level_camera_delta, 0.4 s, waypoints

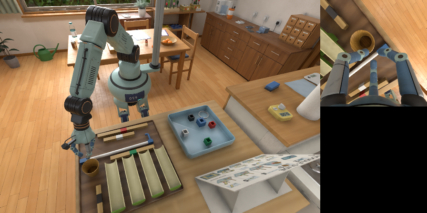R -307 674 366, -6 96 -29, -65 18 74, 26, tips 0 -21 147, 18 10 147, -18 11 147. Base. Camera 773, 3 70 72, 100 -5 0

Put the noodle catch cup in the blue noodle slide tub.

R500504501501500500501t500500500i500500500m500499500 B500500500
